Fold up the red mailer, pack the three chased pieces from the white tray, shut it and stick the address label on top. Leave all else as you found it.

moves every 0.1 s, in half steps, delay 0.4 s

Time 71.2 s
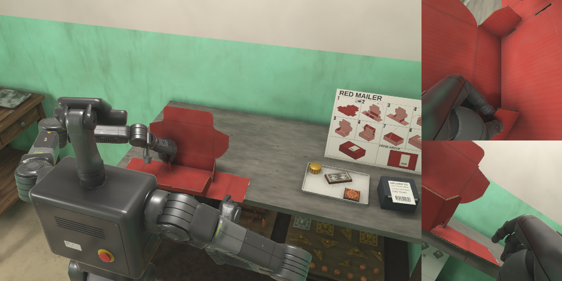C537 R514775507513557581520419555048t516504624i515590625m506544574r490540566l479539560e554727410 L453765568493595531403501476000t517460624i517449625m506455562r490457556l478458550e358702533

hold
hold
hold
hold
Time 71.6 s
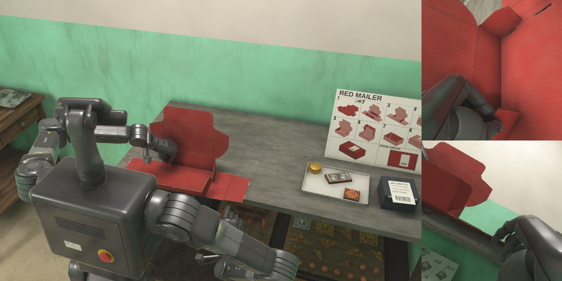C537 R515789508502538592511408538048t516504624i515590625m506544574r490540566l479539560e548737415 L453765568493595531403501476000t517460624i517449625m506455562r490457556l478458550e358702533

R506500522
R511500541
R514500549
R514494545
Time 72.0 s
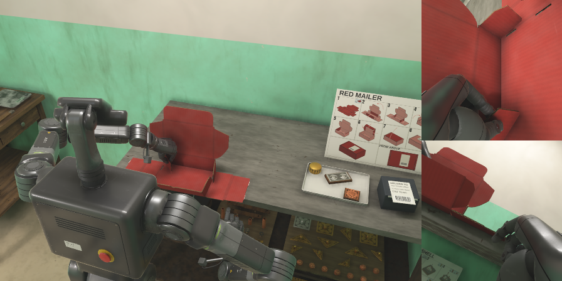C537 R515790508500537593509408537048t516504624i515590625m506544574r490540566l479539560e547738416 L453765568494595531403501476000t517460624i517449625m506455562r490457556l478458550e358702533

R511474526497498501500
R507454505495500502500
R498442499491502505500t499500500
R488440504490504509500
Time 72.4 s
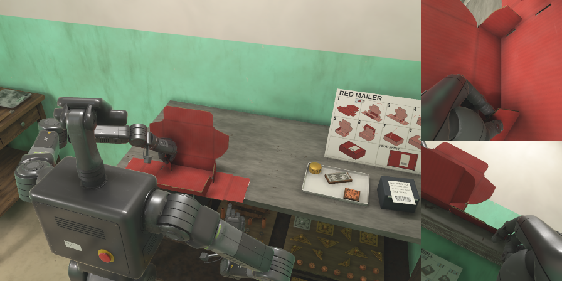C537 R517790515500537593509408537048t516504624i515590625m506544574r490540566l479539560e546739419 L453765568493595531403501476000t517460624i517449625m506455562r490457556l478458550e358702533

R479440509491504511500i499502500
R474444511489504511500i499503500
R469444511485504511500e515474500
R465446507478502512500i500503500
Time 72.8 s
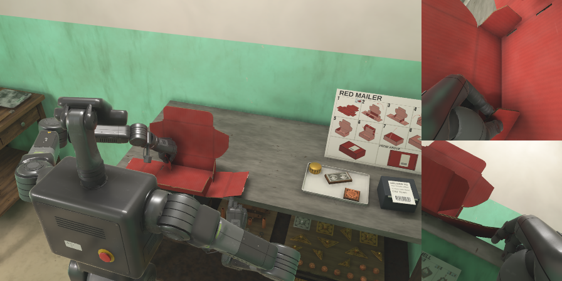C537 R518782517499541591511409540047t516504624i515588625m506544574r490540566l479539560e550734418 L453764569493595531403501476000t517460624i517449625m506455562r490457556l478458550e358702533

R460450507473502513500
R458456508474504511500i501503500
R464470509481512503500
R470484509484522496500
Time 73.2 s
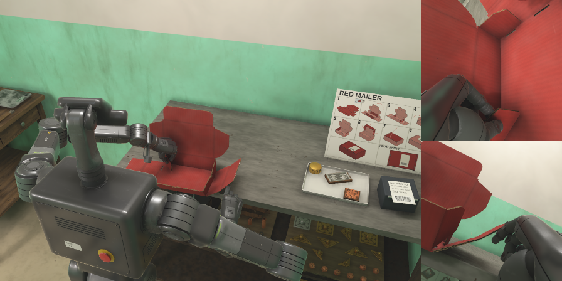C537 R513770519499549587520415548048t515504624i514589626m506544574r490540566l479539560e554728416 L453765568493595531403501476000t517460624i517449625m506455562r490457556l478458550e358702533

R473492508486528492500i501500500
R475494509486530492500
R475494509486530492500e455554557
R475492509485530489500e448552563
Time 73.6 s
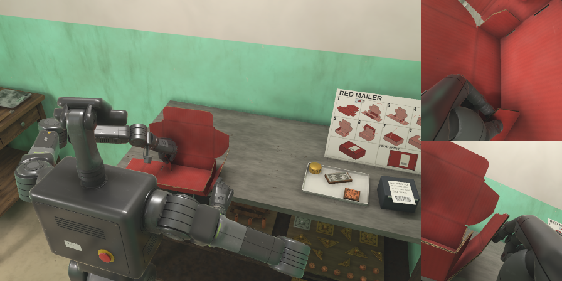C537 R505762520497562578528425560049t515504624i514591626m506544574r490540566l479539560e555727418 L453765568493595531403501476000t517460624i517449625m506455562r490457556l478458550e358702533

R477492510485530489500i501499499e442552563
R476494512487530490500
R476494512487530490500e424552553
R478492511488528493500e420548541
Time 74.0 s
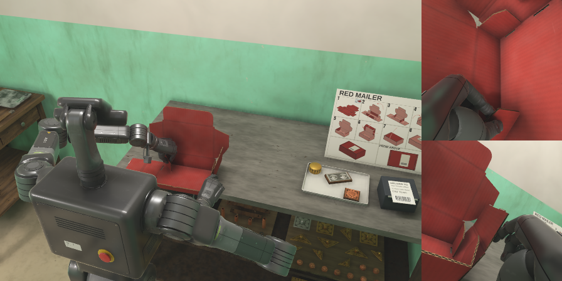C537 R499760521518570569538431561049t515504624i515592626m506544574r490540566l479539560e547738428 L453765568494595531403501476000t517460624i517449625m506455562r490457556l478458550e358702533

R487496505492518494500e447532524
R497500503497508497500i500500501e478512511
hold
Ri500499501
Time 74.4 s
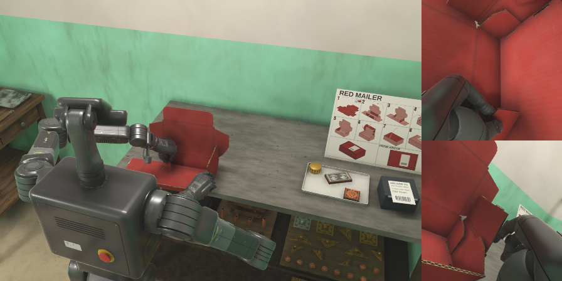C537 R494758522536575555546434559048t515504624i515590625m506544574r490540566l479539560e533749441 L453765568494595531403501476000t517460624i517449625m506455562r490457556l478458550e358702533

hold
hold
Ri500499500
hold
